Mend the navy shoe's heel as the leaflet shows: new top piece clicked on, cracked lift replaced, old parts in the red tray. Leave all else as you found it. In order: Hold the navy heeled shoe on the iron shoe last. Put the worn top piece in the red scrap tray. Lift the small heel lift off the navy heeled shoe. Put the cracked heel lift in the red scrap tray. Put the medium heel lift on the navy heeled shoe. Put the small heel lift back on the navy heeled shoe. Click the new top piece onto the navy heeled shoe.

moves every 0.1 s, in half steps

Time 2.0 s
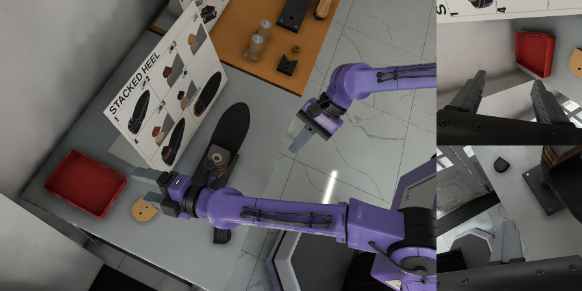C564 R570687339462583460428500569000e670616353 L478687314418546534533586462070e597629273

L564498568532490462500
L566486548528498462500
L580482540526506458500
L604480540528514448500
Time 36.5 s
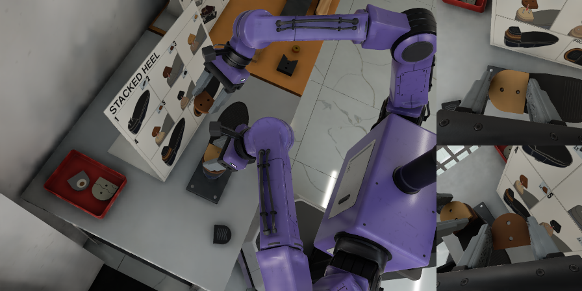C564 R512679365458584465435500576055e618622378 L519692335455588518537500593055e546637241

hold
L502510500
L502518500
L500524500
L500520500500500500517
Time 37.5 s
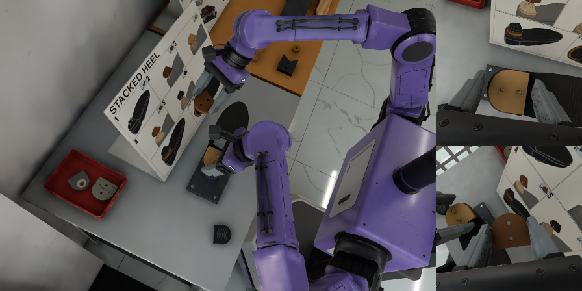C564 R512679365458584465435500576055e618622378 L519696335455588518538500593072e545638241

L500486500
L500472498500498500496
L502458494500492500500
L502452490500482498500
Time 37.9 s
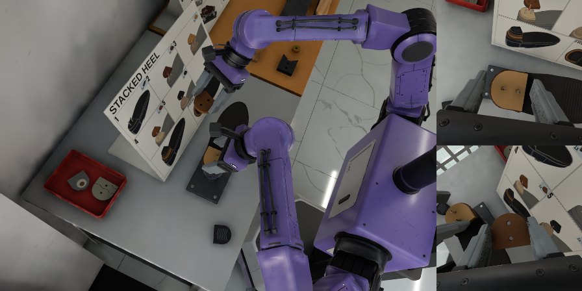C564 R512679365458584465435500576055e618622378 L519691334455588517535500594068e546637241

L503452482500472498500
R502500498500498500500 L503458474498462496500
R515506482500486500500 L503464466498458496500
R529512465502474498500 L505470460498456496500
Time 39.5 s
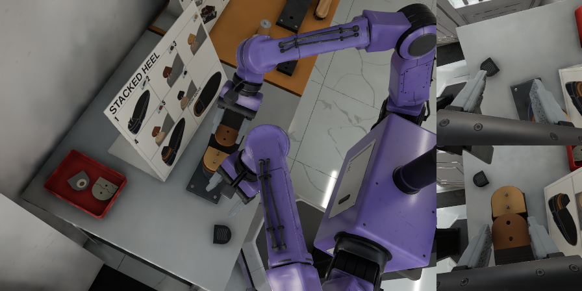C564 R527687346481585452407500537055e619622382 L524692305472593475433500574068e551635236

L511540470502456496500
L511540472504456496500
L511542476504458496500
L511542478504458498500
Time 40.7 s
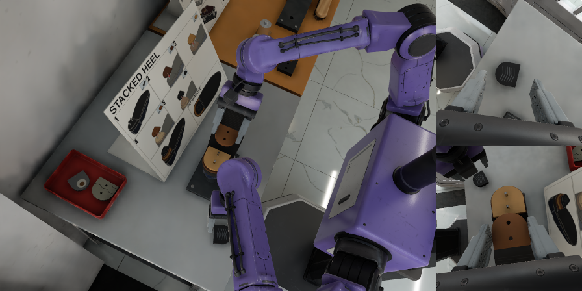C564 R527687346481585452407500537055e619622382 L530716294500596471400500501068e542649229

L508530498504474500500
L504512500502488500500
hold
hold
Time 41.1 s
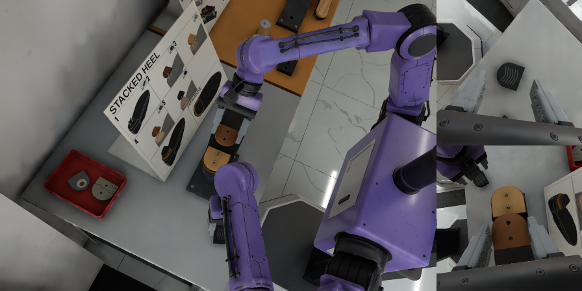C564 R527687346481585452407500537055e619622382 L531720294503596472401500489068e541652228

hold
R489488474
R480480449500502500500
R474490435
R476508443500502500500
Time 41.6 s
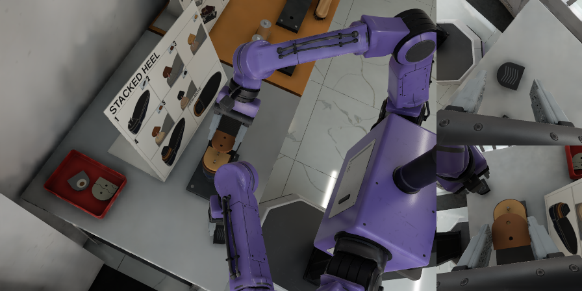C564 R524685339480586452407500538055e616623377 L531719294503596472401500489068e541652228

R483520461500502500500
R491524480
R496520492
R500514498
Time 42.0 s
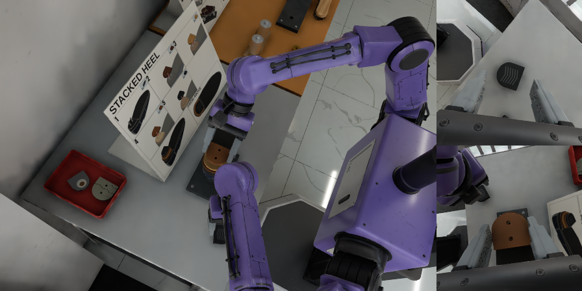C564 R521689333480586452408500539055e613624374 L531719294503596472401500489068e541652228

R500508500
R500508502
R500510502
R500510500
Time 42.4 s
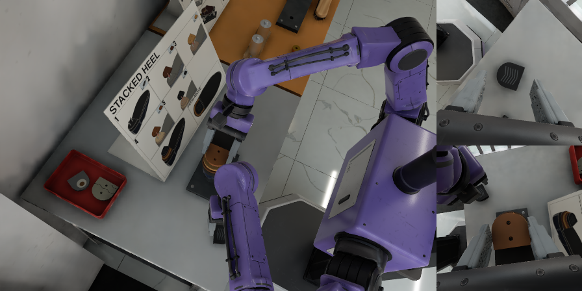C564 R521691333480586452408500539055e613625374 L531719294503596472401500489068e541652228

R500508500
hold
hold
hold
R500504500
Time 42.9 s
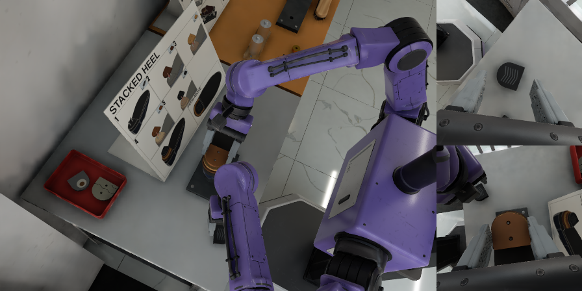C564 R521692333480586452408500539055e612625374 L531719294503596472401500489068e541652228

R500510500
R502512500
R502510500500500500517
R500506500
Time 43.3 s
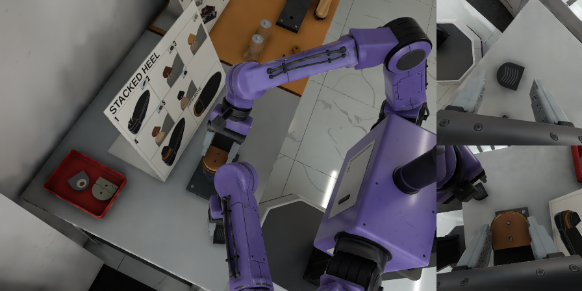C564 R521693333480586452408500539066e612625374 L531720294503596472401500489068e541652228

hold
hold
hold
hold
L500522490500512500500
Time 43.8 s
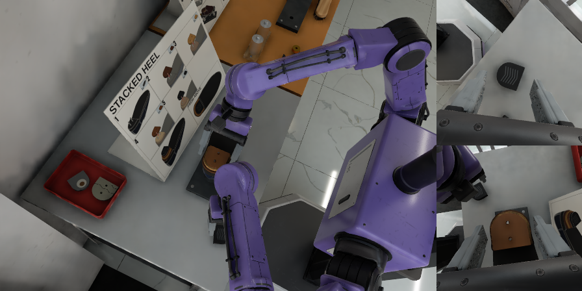C564 R521694333480586452408500539072e612625374 L531720294503596472401500489068e541652228

L499544482500524500500
L499556480500526500500
L499548484500520500500
L498536490
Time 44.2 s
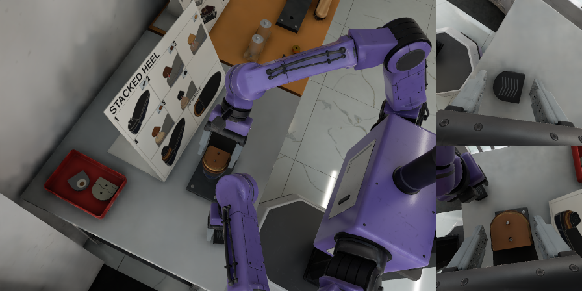C564 R521694333480586452408500539072e612625374 L530729291499596472400501504068e540655226

L500526494
hold
L500506498
hold
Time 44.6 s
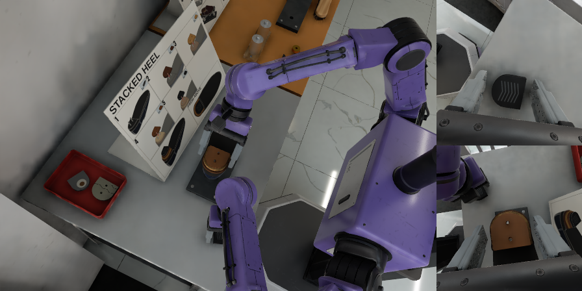C564 R521694333480586452408500539072e612625374 L530732290499596472400500505068e540656225

L500500500502500500460
L500500500500502500460
L500500500500502500460
L500500500500500500490
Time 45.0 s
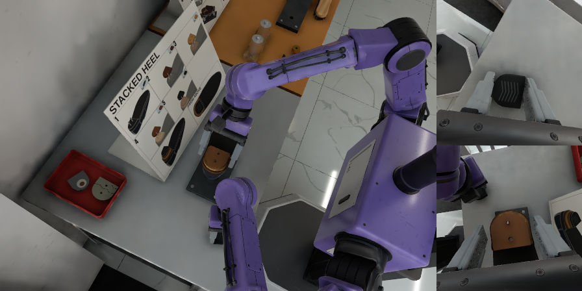C564 R521694333480586452408500539072e612625374 L530732290499596472400500505045e540656225

L502500500500500500490
L502500500500500500490
L500500500500500500490
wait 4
R500488500 L500486502500504502500
R500474502500502500508 L498470502500512502500
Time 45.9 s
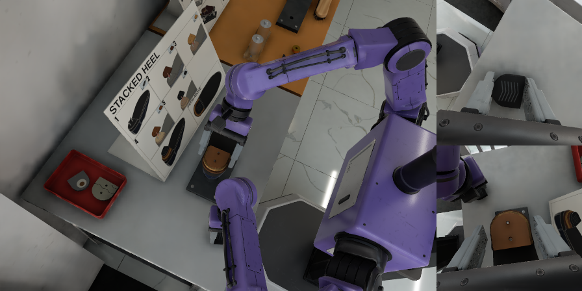C564 R521693333480586452408500539072e612625374 L530731290499596473400500506045e540656225

R496456506500508500500 L496456504500524500500
R491444516500516500500 L496450504500534500500
R475440533498526502500 L494446508498542500500
R462444549498534502500 L494446510498544500500
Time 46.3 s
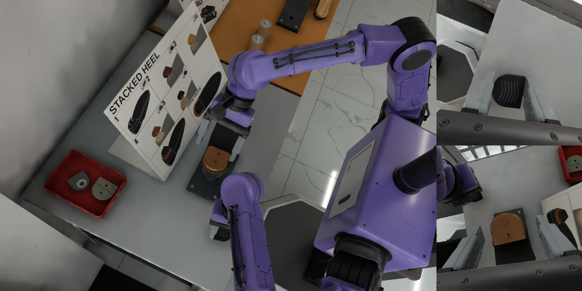C564 R519684336475585454412500547080e614623374 L529722291493596474403500526045e543652224

R450458564498538502500 L494446512500544500500
R441474574498540500500 L494448514500544500500
R437488580498542502500 L493448516500544500500
R437494580498542502500 L495448518500542500500
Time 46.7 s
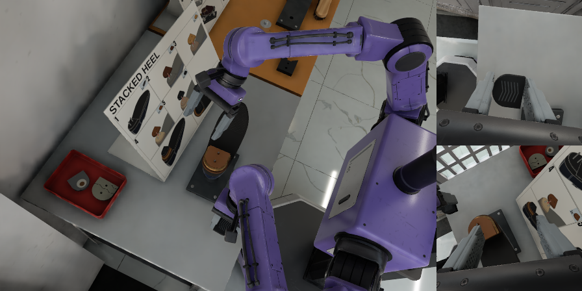C564 R510678347466585459424501565080e612625374 L528713293486596476413500549045e546648224

R439498578500540504500 L495448522500542500500
R446498570500536502500 L495448524500542500500
R464500547500522502500 L497450524500544500500
R483502521500510502500 L497452526500544500500e500494504
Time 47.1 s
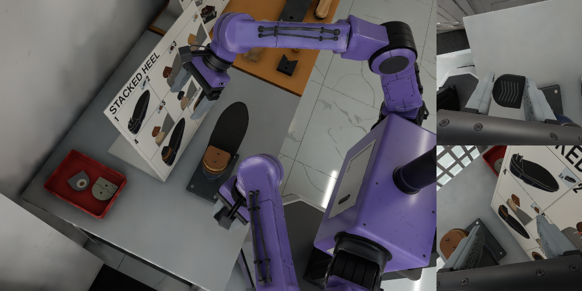C564 R499677362456584469444501583080e607628375 L527702298480596482433500574045e549644225

L497452528500544500500e498496508
L497454530500542500500
L497454534500544500500
L499456538500544500500
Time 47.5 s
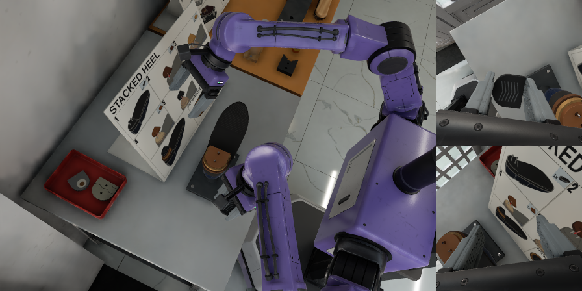C564 R498678363454584470445500583080e607628374 L527695302476596487453500588045e549642227

L499460542500544500500
L498464546502542500500
L498470550502544500500
L498474552502544500500
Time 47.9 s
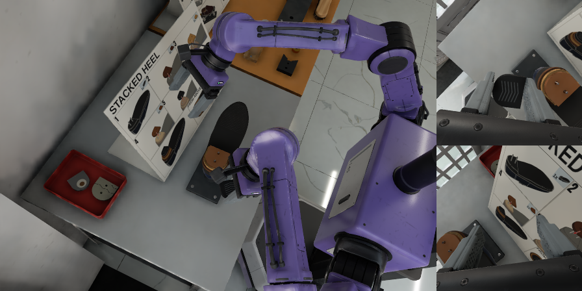C564 R498678363454584470445500583080e607628374 L526687312473596495484500599045e549639231

L498482556500544500500
L500490558500542500500
L500500560500544500500
L500510558502544500500
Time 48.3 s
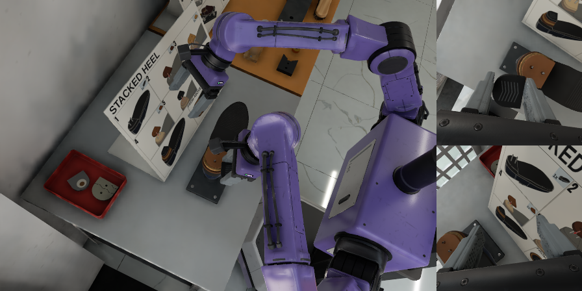C564 R498678363454584470445500583080e607628374 L526684323473596503513501599045e547637238

L500518556502544500500
L500522550502540500500
L501516532502526500500
L502508514502512500500
